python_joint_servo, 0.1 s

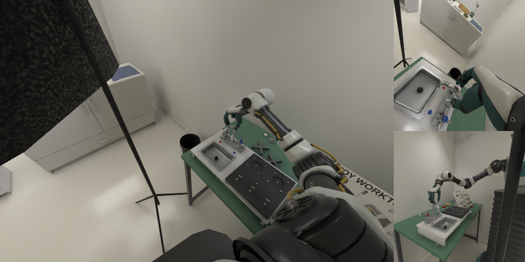R joints 15 55 92 64 -71 -11, 481 -497 1039, -3 2 -100, 98 21 -2, 37, tips 16 21 124, 22 73 125, 7 73 125, -10 41 61, -22 39 56. Torso joints 463. Base. Head -30 44. Camera 61 -47 1569, 62 -36 -70, -50 -87 0
arm.servo_j([0.259, 0.968, 1.597, 1.108, -1.237, -0.184])
arm.gripper.move(0.037)
arm.move_thumb(0.016, 0.021, 0.124)
arm.move_index(0.022, 0.073, 0.125)
arm.move_middle(0.007, 0.073, 0.125)
arm.move_ring(-0.010, 0.041, 0.061)
arm.move_little(-0.022, 0.039, 0.056)
torso.move(0.463)
base.move(0.000, 0.000, 0.000)
head.move(-0.525, 0.767)

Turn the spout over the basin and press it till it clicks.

arm.servo_j([0.270, 0.991, 1.616, 1.125, -1.256, -0.164])
arm.move_thumb(0.015, 0.021, 0.124)
arm.move_index(0.023, 0.072, 0.125)
arm.move_ring(-0.010, 0.041, 0.062)
arm.move_little(-0.021, 0.039, 0.057)
head.move(-0.523, 0.767)
